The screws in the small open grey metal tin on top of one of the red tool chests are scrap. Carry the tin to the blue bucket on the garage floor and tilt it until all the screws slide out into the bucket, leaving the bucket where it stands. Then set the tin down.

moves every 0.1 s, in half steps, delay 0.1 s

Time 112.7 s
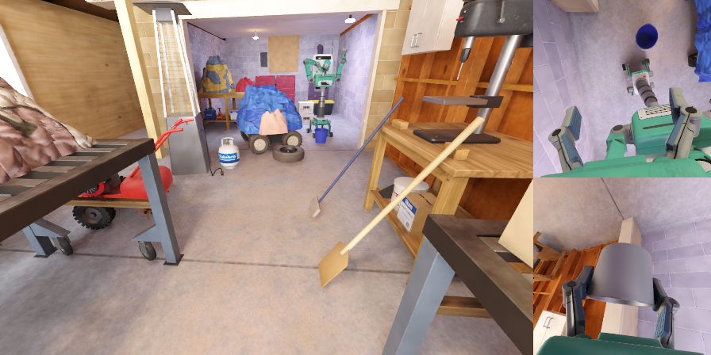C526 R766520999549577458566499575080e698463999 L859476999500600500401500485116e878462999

R501538504e501544494 L501540504e499544496
R502544502e501544492 L503546505e503544496
R502548502e501544492 L503550505e504542499
R504544503e501544494 L503544505e501544496
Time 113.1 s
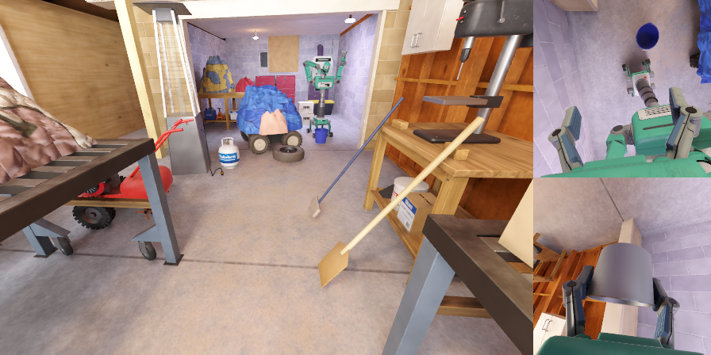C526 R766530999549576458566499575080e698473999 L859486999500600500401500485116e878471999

R501540504e501544494 L501540504e499544494
R501538504e503542496 L501540504e499544494
R501538504e503542496 L502540502e499544494
R502538502e501542494 L502540502e499544494
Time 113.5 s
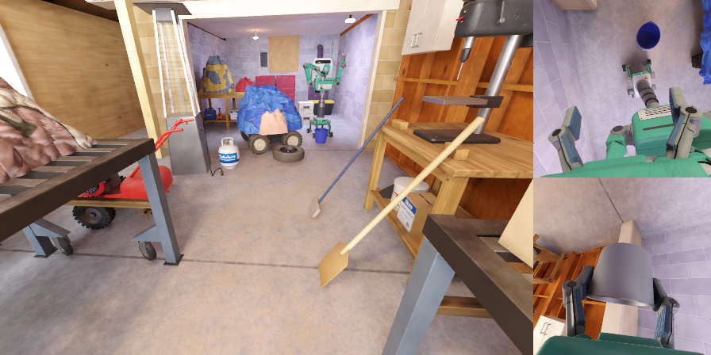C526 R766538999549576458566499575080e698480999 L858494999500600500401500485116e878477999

R502536502e501542494 L502538502e499544492
R502536502e501542494 L501538504e499544494
R501536504e503542496 L503538505e499544494
R501538504e503544496 L503540505e499544494
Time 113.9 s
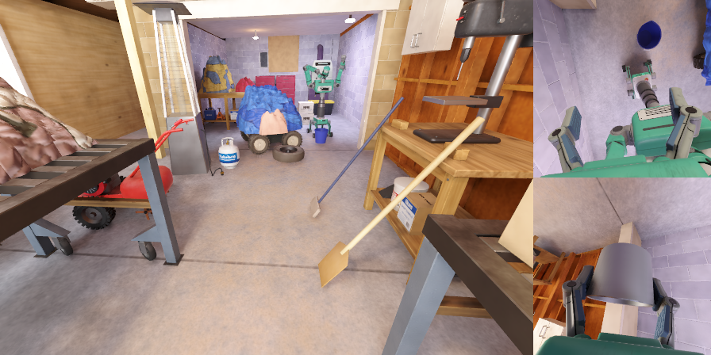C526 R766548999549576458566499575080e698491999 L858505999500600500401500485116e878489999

R501538504e501544496 L501538504e499546494
R502540502e501544494 L502540502e499544494
R502538502e501542494 L502540502e499544494
R502536502e503542496 L502538502e499544494
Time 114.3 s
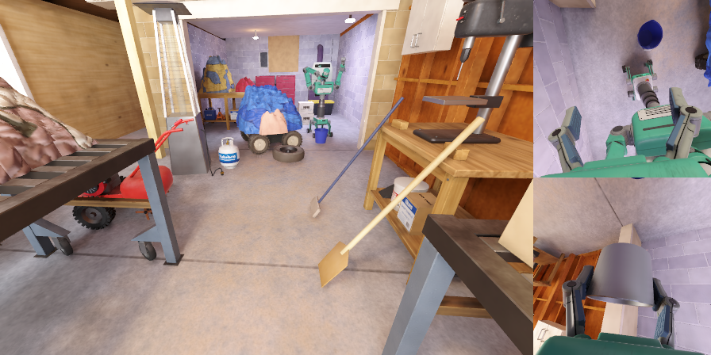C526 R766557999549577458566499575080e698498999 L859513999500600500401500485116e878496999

R502538502e503542496 L501538504e499544494
R501536504e501542496 L501538504e499544494
R501538504e501542494 L503540505e501542496
R502536502e501542496 L504538503e499542494
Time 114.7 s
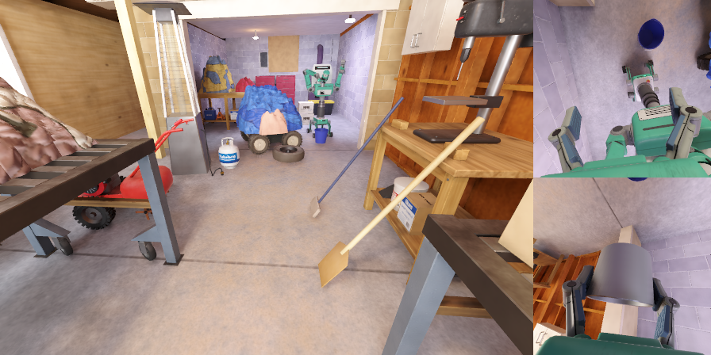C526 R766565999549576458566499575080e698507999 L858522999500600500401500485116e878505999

R502538502e501542494 L502538502e499542494
R502534502e503542496 L502536502e499542494
R502536502e503542496 L501536504e499542494
R502536502e503542496 L501538504e499544494
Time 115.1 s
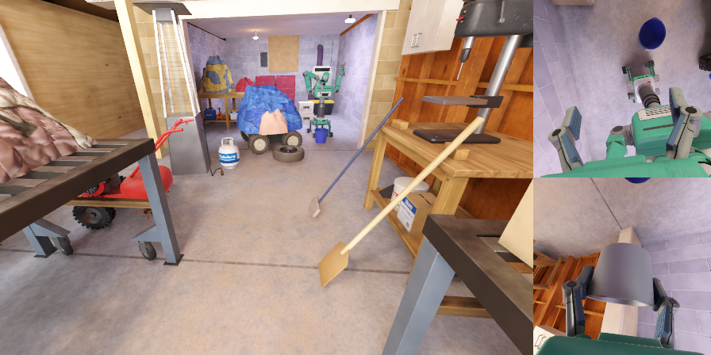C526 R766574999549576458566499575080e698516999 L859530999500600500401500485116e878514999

R501538504e501544496 L501540504e499544496
R502538502e501542496 L502540502e499544496
R502538502e501542496 L502538502e499544494
R500536502e501542496 L502538502e499544494
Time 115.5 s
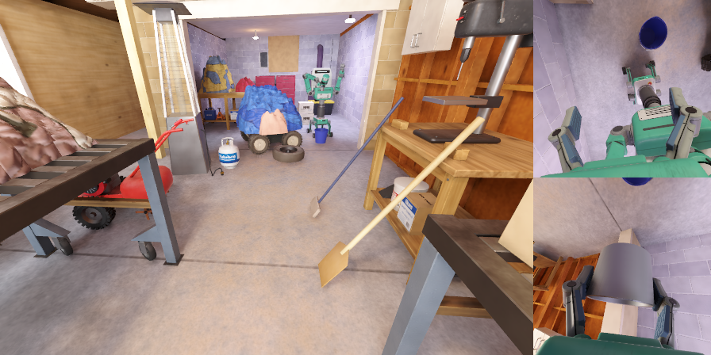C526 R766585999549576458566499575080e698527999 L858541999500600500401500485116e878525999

R500536502e501542496 L502538502e499544494
R502536502e501542496 L501538504e499542496
R501534504e503542496 L501536504e499542494
R501530504e502542498 L502532502e497544492
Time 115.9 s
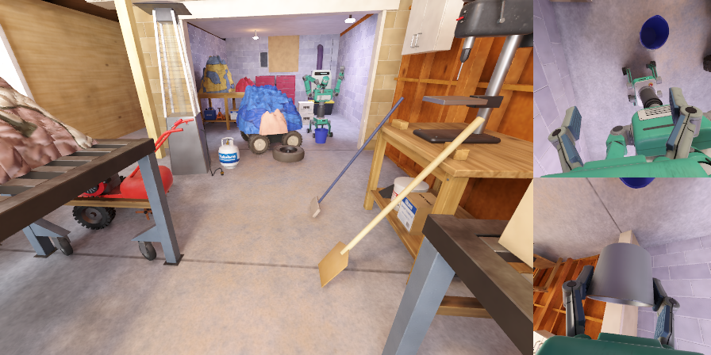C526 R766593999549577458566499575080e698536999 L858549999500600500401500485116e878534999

R502522502e502538498 L502524502e494542487
R502514502e503526496 L502516502e495530491
R502504502e501512496 L502508502e499514494
hold
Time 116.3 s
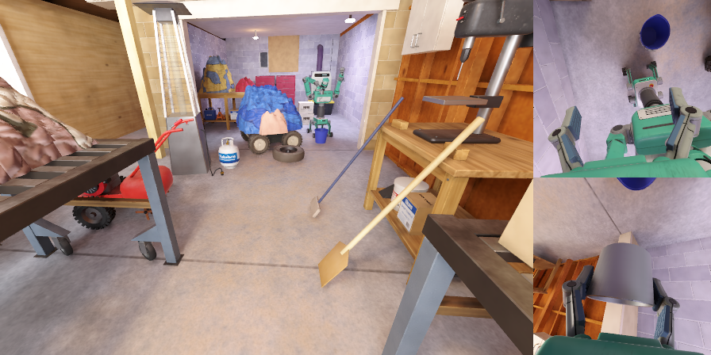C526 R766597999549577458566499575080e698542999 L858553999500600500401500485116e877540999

hold
hold
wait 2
R506504499500498500500
R513512496498496498500
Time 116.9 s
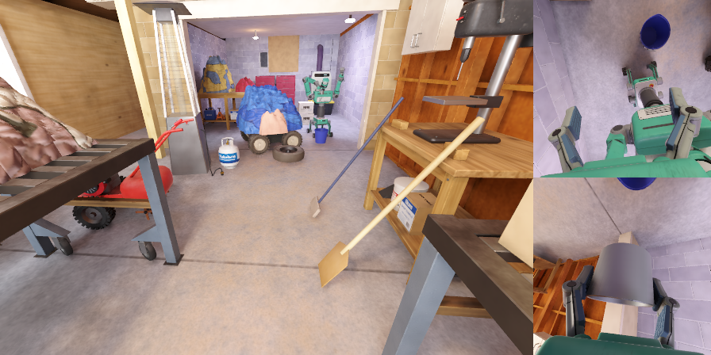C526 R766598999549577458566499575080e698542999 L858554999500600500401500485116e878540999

R522526489497494495500
R530540486497490493500
R539556479495488491500
R544570476494488489500 L502498502
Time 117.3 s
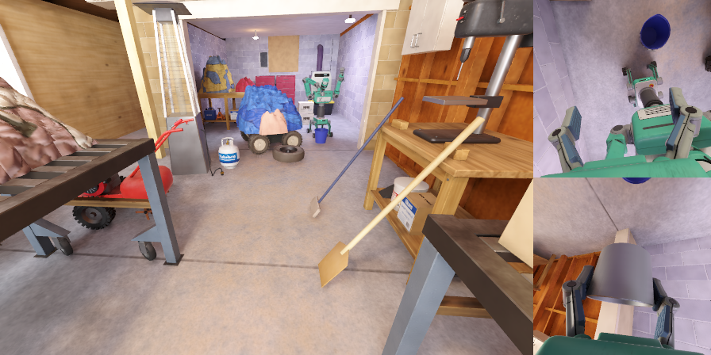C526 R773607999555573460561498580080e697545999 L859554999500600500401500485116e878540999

R546582476492488489500
R544586478492490489500
R539592481491492491500
R535594485491496491500
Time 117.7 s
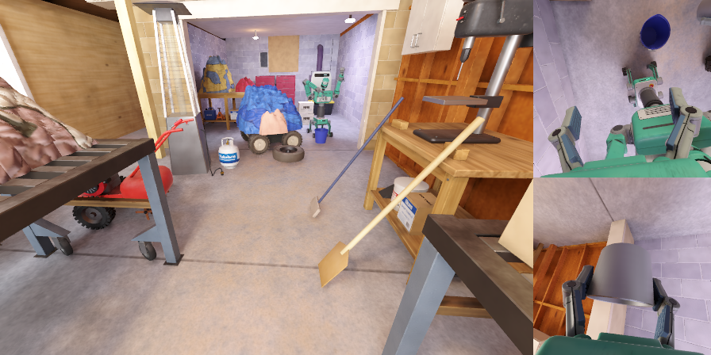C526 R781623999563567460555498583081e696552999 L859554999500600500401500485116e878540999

R528596488491498493500
R522598491492500497500
R515600496492504499500
R508600501494506501500
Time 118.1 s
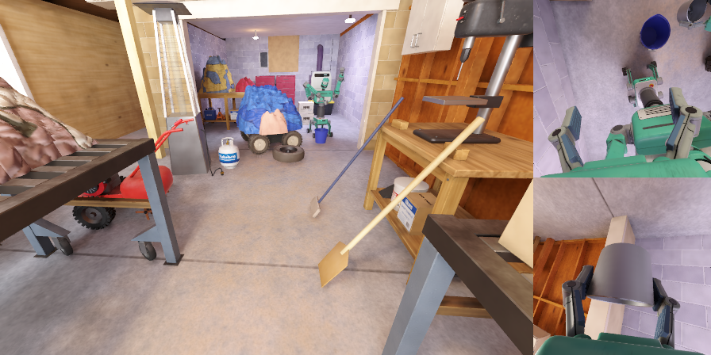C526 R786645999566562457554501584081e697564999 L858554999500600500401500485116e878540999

R501602506495506505500e533538454
R496602512497508510500e544532460
R493600517496508512500e550530463
R487600520498508514500e556528466
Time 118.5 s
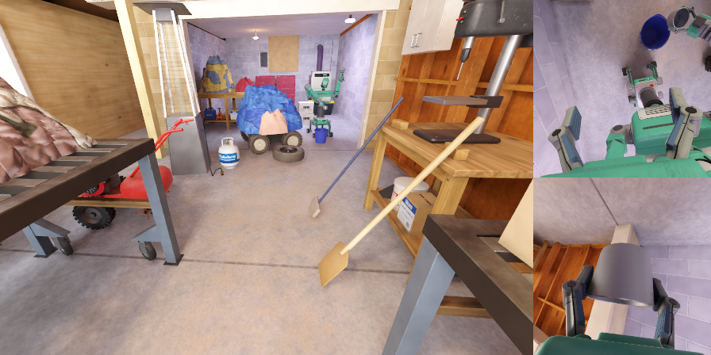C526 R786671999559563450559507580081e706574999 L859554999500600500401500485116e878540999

R482596526500508514500e561526469
R479596531502508516500
R476592537503506521500
R472590542503504523500
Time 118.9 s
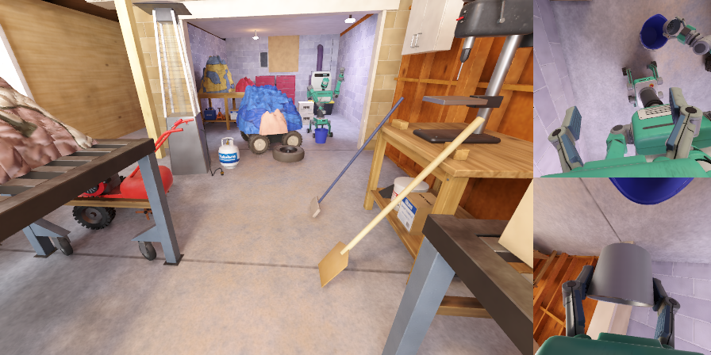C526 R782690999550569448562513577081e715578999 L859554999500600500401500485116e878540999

R469586546505504523500
R468584550507504523500e575532485
R468578552506502525500
R468568552507502523500
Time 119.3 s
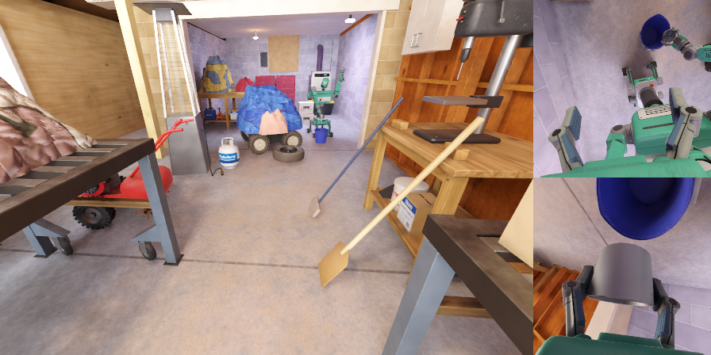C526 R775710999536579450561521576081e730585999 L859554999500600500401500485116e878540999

R471552544507500519500
R476540537506500515500
R484526528504500511500
R491514519503500508500
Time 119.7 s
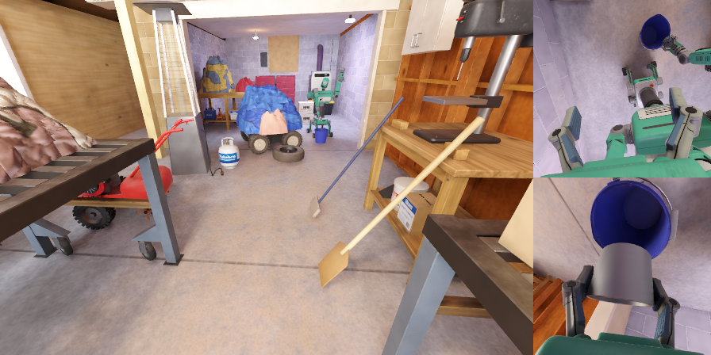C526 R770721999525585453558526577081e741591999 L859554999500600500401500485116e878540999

R495506509
hold
hold
hold
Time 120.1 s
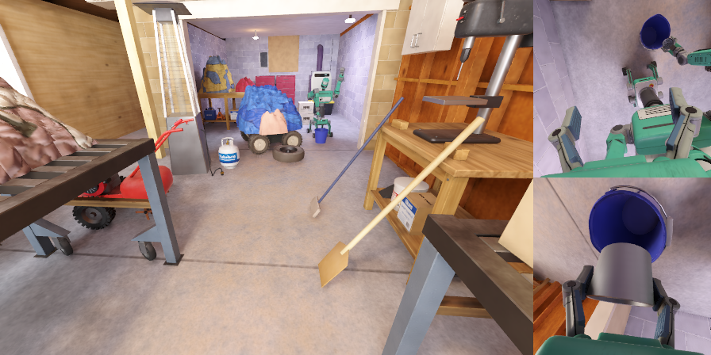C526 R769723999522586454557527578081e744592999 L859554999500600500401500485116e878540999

hold
hold
R500496500
R498496500
hold
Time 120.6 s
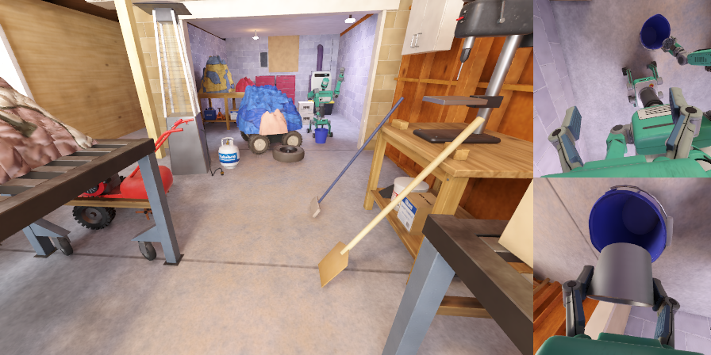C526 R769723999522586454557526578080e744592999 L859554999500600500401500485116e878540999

hold
hold
Re486504496
Re453512487
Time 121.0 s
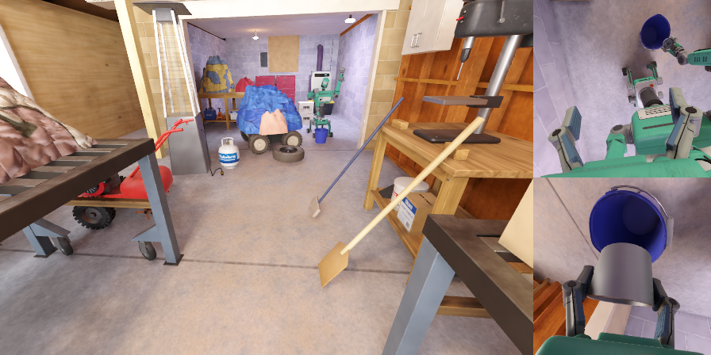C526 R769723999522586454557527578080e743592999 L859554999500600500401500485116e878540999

R500498500e426520483
Re413526485
Re413532487
R500496502e410536491
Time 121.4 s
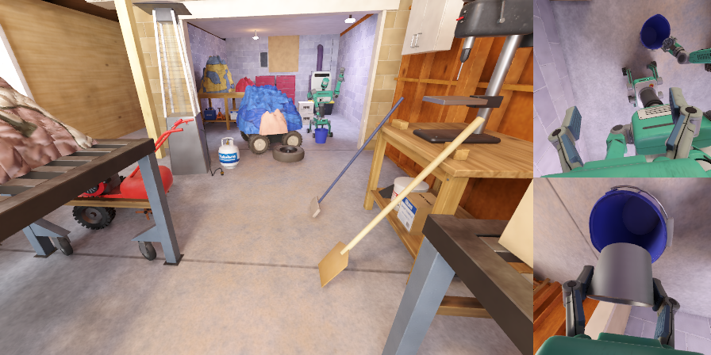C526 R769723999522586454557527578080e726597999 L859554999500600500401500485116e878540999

Re412542495
Re413550499
Re415554504
R502496502e416562508
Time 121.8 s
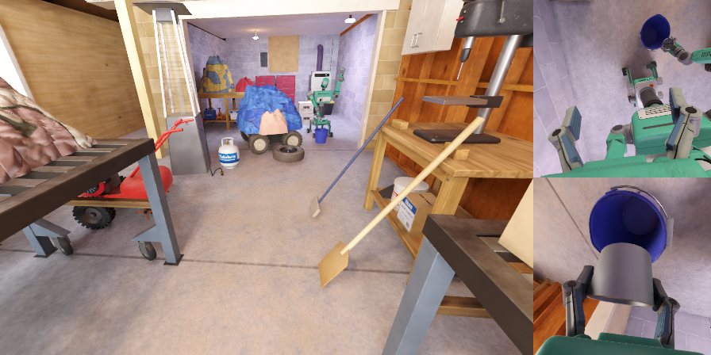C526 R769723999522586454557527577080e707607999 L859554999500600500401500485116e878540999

R502496502500498498500e423566513
Re429570518
R500498500500498502500e454554513
R498498500499494508500e492520503
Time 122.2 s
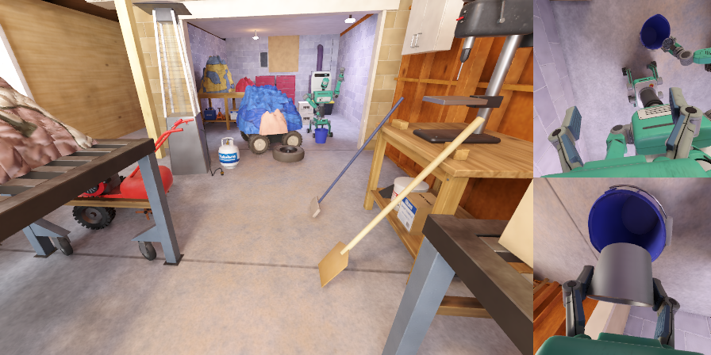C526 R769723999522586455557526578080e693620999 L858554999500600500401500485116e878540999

R501500494495488518500
R504506488492482527500
R505516479489476535500
R505526464484472538500
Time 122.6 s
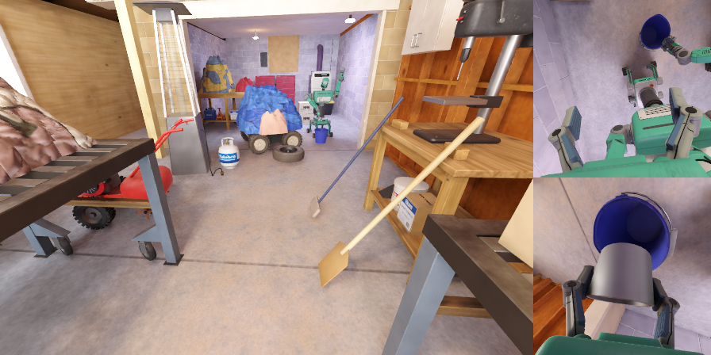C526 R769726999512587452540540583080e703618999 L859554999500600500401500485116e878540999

R505536452482470540500
R506544444480470542500
R509548439476470539500
R512548435474470537500
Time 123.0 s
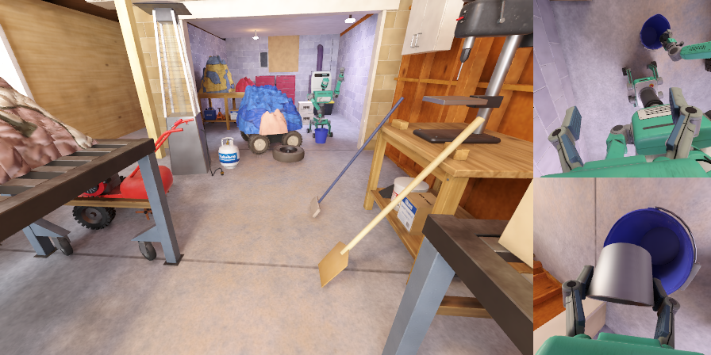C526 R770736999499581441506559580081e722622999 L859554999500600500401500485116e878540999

R509548437472470536500
R509546441471470534500
R508540449469470532500
R506530458467470532500
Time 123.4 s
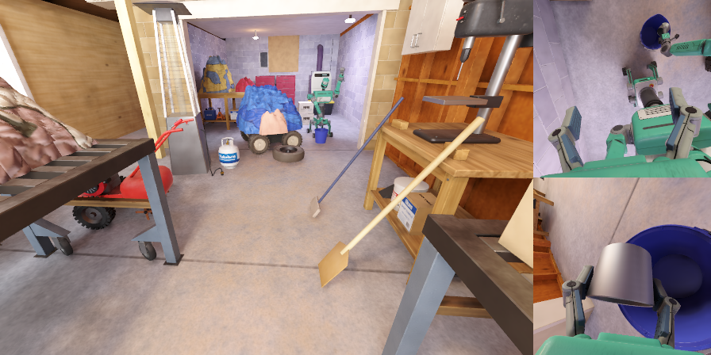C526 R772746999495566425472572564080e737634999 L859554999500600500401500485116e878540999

R506518471466470527500
R504506484466472523500
R501496494471476520500
R500488500473480516500
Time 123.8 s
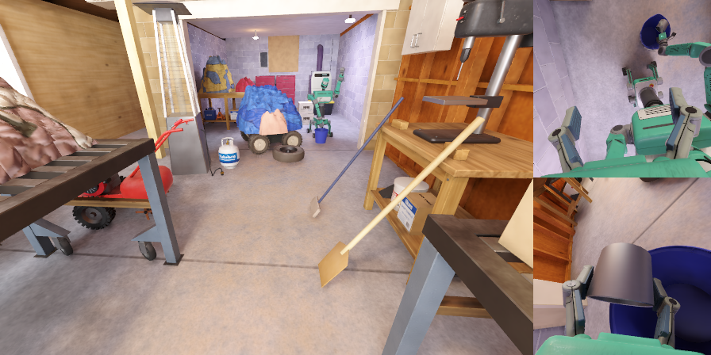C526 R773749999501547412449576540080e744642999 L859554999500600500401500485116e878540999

R500484500476482513500
R500488502480484511500
R500488500482488510500
R500488500483488508500
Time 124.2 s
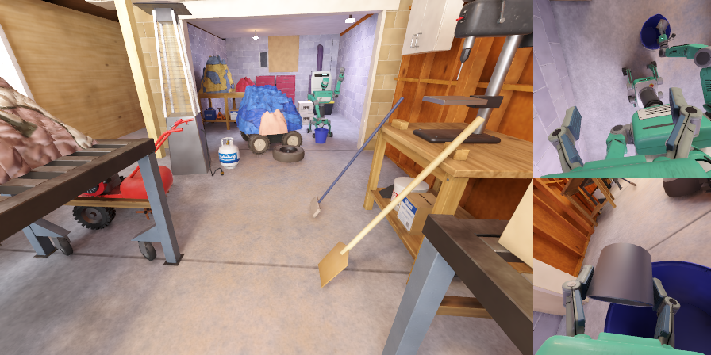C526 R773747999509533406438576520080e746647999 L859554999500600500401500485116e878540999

R500488500483488506500
R500488502483488506500
R500486502483488508500
R500486502483488508500
